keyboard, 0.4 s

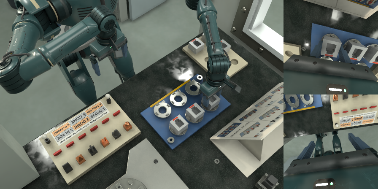R -127 828 655, 0 100 0, -74 0 -67, 110. L 254 1022 615, 6 100 -7, -79 0 -61, 51. Base. Camera 1085, -2 85 53, 100 2 0

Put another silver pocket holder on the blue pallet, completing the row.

L> f6 z15
